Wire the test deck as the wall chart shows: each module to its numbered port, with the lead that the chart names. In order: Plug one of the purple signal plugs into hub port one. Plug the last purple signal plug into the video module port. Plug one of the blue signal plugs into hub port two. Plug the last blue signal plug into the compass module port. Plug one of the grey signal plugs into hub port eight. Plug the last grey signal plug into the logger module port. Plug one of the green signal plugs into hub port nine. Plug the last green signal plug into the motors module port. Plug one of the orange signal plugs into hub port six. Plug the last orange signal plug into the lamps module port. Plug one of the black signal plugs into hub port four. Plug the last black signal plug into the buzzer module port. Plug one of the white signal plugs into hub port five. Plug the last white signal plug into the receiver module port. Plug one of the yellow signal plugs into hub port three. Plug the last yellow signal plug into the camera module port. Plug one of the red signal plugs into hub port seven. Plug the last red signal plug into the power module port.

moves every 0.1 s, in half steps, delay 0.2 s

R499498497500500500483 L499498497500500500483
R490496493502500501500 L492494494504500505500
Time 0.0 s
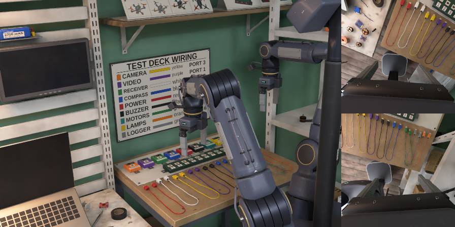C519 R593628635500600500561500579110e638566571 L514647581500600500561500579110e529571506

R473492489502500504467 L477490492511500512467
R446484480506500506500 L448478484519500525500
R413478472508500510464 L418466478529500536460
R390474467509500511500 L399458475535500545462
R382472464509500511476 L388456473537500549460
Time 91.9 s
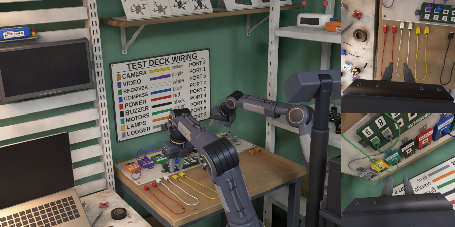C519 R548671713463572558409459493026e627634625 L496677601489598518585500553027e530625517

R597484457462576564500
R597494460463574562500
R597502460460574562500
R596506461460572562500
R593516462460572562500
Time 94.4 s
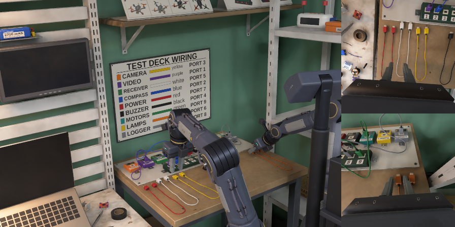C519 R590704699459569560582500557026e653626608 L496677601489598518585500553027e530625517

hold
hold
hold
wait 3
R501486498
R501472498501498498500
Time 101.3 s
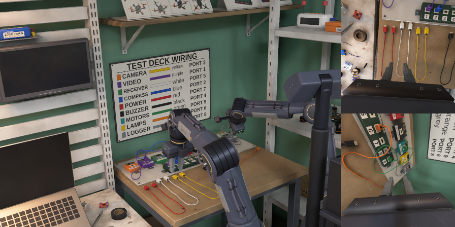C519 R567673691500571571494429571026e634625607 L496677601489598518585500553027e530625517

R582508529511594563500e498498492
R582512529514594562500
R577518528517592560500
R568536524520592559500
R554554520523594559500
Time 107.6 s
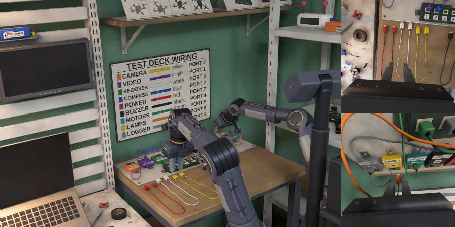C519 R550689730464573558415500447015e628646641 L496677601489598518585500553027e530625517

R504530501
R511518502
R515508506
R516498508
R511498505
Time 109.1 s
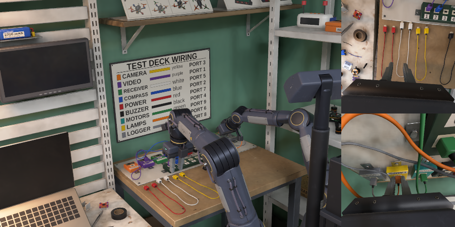C519 R553698732463572559415500447015e630647643 L496677601489598518585500553027e530625517

hold
R503512499
R503502499495500497511
hold
R501500498
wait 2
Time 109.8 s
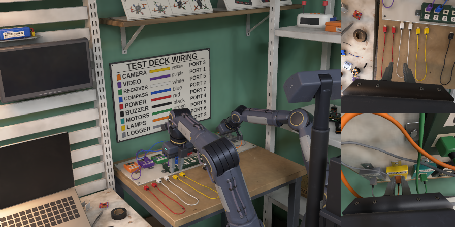C519 R553698732464573558415500447015e630647643 L496677601489598518585500553027e530625517

hold
R502496497
R507486490
R512470482
R515436474499502504500
R516406470496510509500
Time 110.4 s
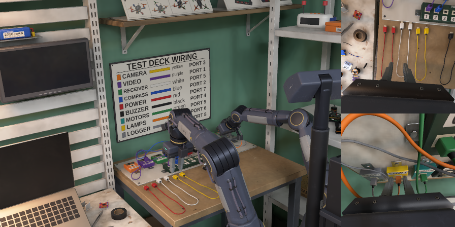C519 R554697731464574557415500447026e631646642 L496677601489598518585500553027e530625517

R509392465486530524500
R499394456475552541500
R484418431469566554500
R469442402464574560500
R462466385463576562500
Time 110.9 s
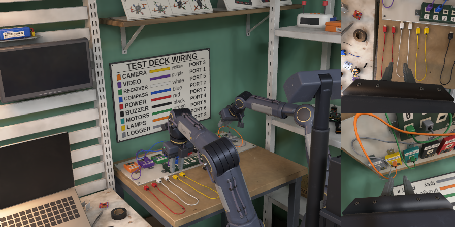C519 R555674722463573558407476471026e633637632 L496677601489598518585500553027e530625517

R461480387463576562500
R459490385463576562500
R459496385462574564500
R459502383462574564500
R459504385462574564500
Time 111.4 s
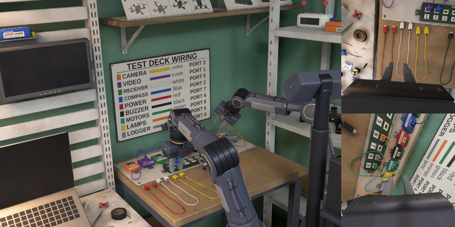C519 R545667693463571559439433542026e634628616 L496677601489598518585500553027e530625517

R457512382461576565500
R461522389462574564500
R465546399461574565500
R471566418461572565500
R485580451462570564500
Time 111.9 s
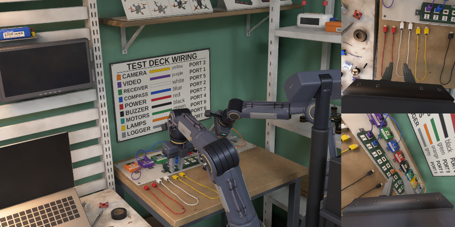C519 R535671664462570561520442579026e631624604 L496677601489598518585500553027e530625517

R494584477462570564500
R500572493468560555500
R501546498476544542500
R503520499486526524500
hold
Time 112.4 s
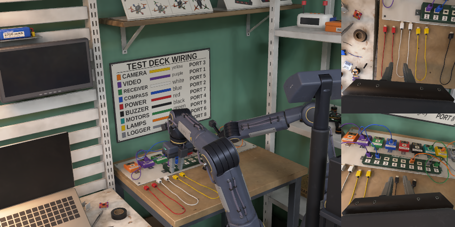C519 R531690655461568562580492560026e626624600 L496677601489598518585500553027e530625517

hold
hold
R493522514498500499500
R485544529497500498500
R487564527495500497500
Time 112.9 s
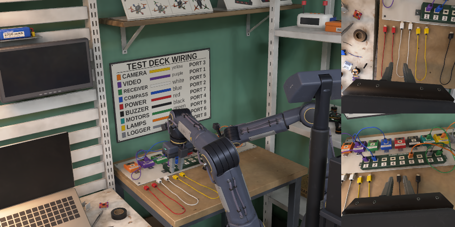C519 R531691655461568562585500553026e624624600 L496677601489598518585500553027e530625517

R494562513
R499540502
R501516498
hold
R503498499500500500474
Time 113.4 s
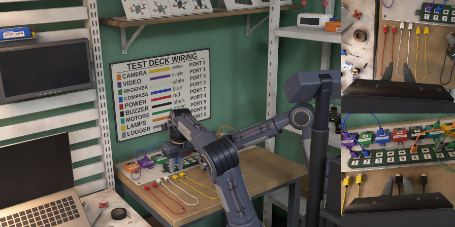C519 R529704660462570560585500553026e616627601 L496677601489598518585500553027e530625517

hold
hold
hold
hold
hold
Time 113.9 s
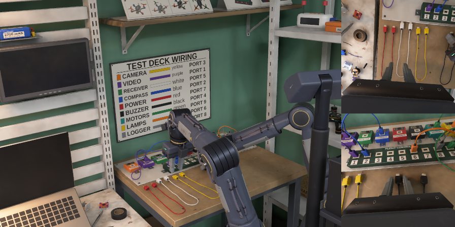C519 R529704660462570560585500553017e616626602 L496677601489598518585500553027e530625517

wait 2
R499492497
R496482495501498498500
R493464493507488490500
R490450493513476477500
R487442491523456462500
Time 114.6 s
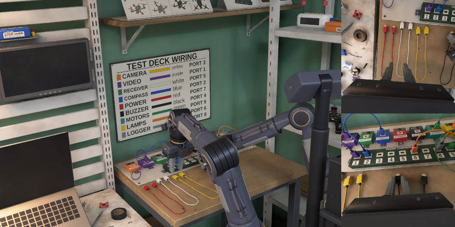C519 R528702659462570560584499554015e617626602 L496677601489598518585500553027e530625517

R483438489531438446500
R481440489536428440500
R477442492538424436500
R469448496541424436500
R458456498540424438500
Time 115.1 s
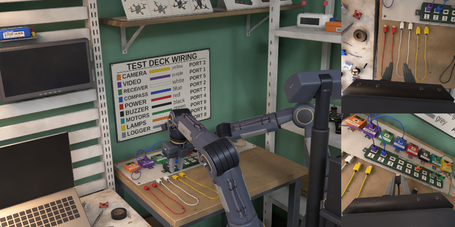C519 R524688657463571559541455580015e620627606 L496677601489598518585500553027e530625517

R447470503539424435500
R447486510538424436500
R459496525540422438500
R481498543540422438500
R507498551539424439500
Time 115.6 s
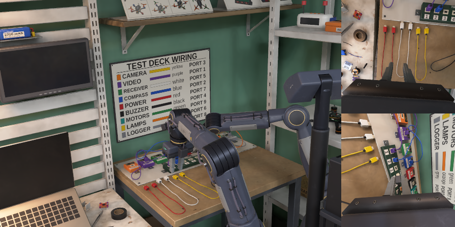C519 R512680658464572559457431558015e610632611 L496677601489598518585500553027e530625517

R526502551537422438500
R533514544538422436500
R527528535537424438500
R508532527536426443500
R495530525533432447500
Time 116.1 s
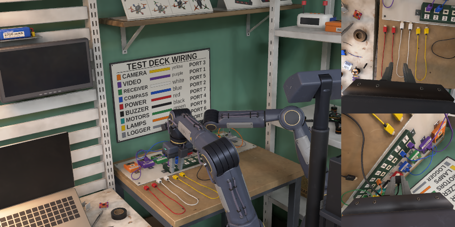C519 R515682670464573558408463490015e613634619 L496677601489598518585500553027e530625517

R489522519523454462500
R493512514511476481500
R497502508504490493500
hold
R501498498
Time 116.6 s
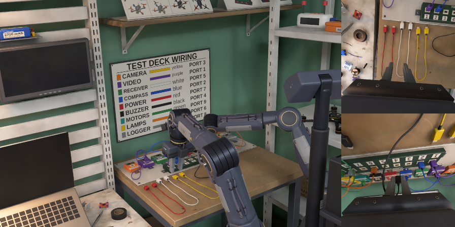C519 R514688676464573558415500447015e611638624 L496677601489598518585500553027e530625517

hold
hold
hold
hold
hold
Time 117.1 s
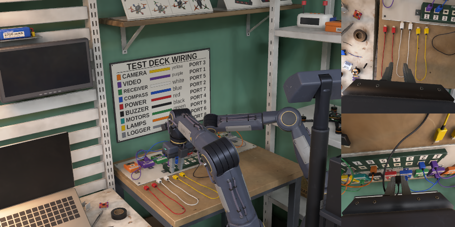C519 R513688676463573558416500447015e611638624 L496677601489598518585500553027e530625517

hold
hold
hold
hold
hold
